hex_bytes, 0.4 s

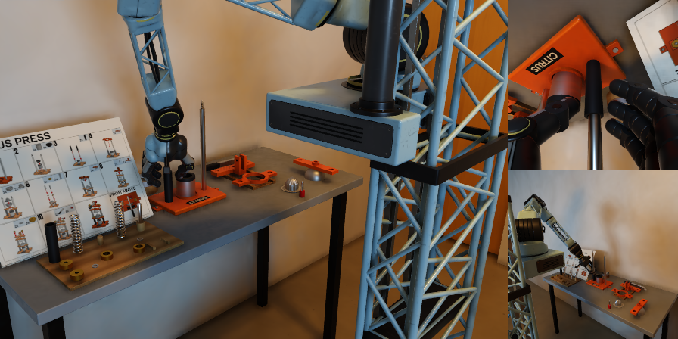R -246 522 1410, -9 83 55, -99 -4 -11, 38, tips 0 -32 176, 30 29 178, 0 30 178, -30 30 178. Base. Camera 629, 0 34 94, 100 -1 0

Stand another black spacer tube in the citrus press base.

8718974C580681281ABFF800800800800800800800800800800800800800800800
